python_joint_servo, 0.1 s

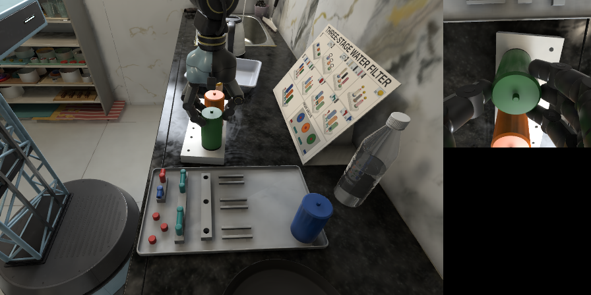R joints 30 42 26 113 -32 32 -155, 656 -95 142, 0 1 -100, -99 12 1, 54, tips 0 -41 176, 30 21 178, 0 36 178, -30 23 178. Torso joints 626. Base. Camera 618 -618 516, 9 72 -69, 99 -10 3
arm.servo_j([0.522, 0.738, 0.451, 1.966, -0.554, 0.566, -2.711])
arm.gripper.move(0.054)
arm.move_thumb(0.000, -0.041, 0.176)
arm.move_index(0.030, 0.021, 0.178)
arm.move_middle(0.000, 0.036, 0.178)
arm.move_ring(-0.030, 0.023, 0.178)
torso.move(0.626)
base.move(0.000, 0.000, 0.000)

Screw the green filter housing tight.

arm.servo_j([0.471, 0.723, 0.387, 1.966, -0.474, 0.543, -2.495])
arm.gripper.move(0.039)
arm.move_thumb(0.000, -0.026, 0.172)
arm.move_index(0.030, 0.015, 0.175)
arm.move_middle(0.000, 0.027, 0.176)
arm.move_ring(-0.030, 0.015, 0.175)
